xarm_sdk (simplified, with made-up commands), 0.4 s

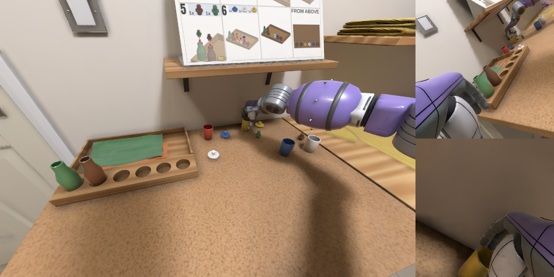R 715 -364 48, 27 -5 -96, 95 -17 28, 56, tips 15 12 124, 24 83 125, 6 83 125, -10 40 66. L 414 389 98, 24 -24 -94, -66 67 -34, 51, tips 15 -14 124, 21 -80 125, 4 -80 125, -13 -81 122. Base. Head -17 36. Camera 214 -26 370, 77 -24 -59, -29 -96 0
right.set_servo_cartesian([714.5, -364.1, 47.9, 163.8, -0.2, 80.1])
right.set_gripper_position(492)
right.move_thumb(15.1, 12.4, 124.4)
right.move_index(23.8, 82.8, 125.4)
right.move_middle(6.5, 82.9, 125.4)
right.move_ring(-9.9, 40.4, 66.1)
left.set_servo_cartesian([414.1, 389.3, 97.6, -159.9, 0.2, -135.2])
left.set_gripper_position(454)
left.move_thumb(14.7, -13.9, 124.3)
left.move_index(21.3, -80.0, 125.4)
left.move_middle(3.8, -80.3, 125.3)
left.move_ring(-12.6, -80.5, 121.6)
base.move(0.0, 0.0, 0.0)
head.move(-17.1, 36.0)

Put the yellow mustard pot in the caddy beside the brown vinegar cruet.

right.set_servo_cartesian([713.8, -365.4, 47.5, 164.1, 0.0, 80.1])
right.set_gripper_position(458)
right.move_thumb(14.9, 13.8, 124.4)
right.move_index(23.8, 80.5, 125.4)
right.move_middle(6.5, 80.7, 125.4)
right.move_ring(-9.9, 40.4, 66.4)
left.set_servo_cartesian([414.5, 389.2, 97.5, -159.9, 0.2, -135.2])
left.set_gripper_position(453)
left.move_thumb(14.8, -13.9, 124.3)
left.move_index(21.2, -79.4, 125.4)
left.move_middle(3.8, -79.5, 125.3)
left.move_ring(-12.6, -79.9, 121.7)
